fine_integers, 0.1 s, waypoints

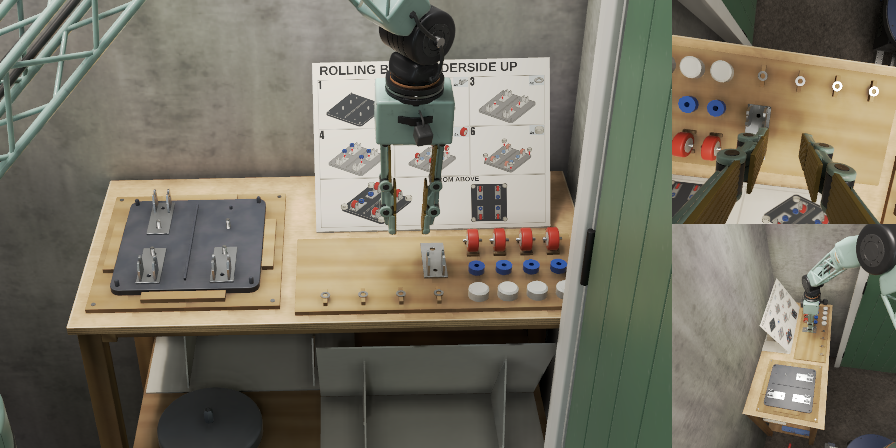R 550 -669 112, 0 2 -100, 0 100 2, 42. Base. Camera -916 -569 1145, 81 1 -58, 0 -100 -2
54986,-66871,11160,-18,31366,259,4197,0,0,0

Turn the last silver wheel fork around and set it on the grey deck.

53421,-71061,9766,-161,31418,30,4197,35,-11,-2
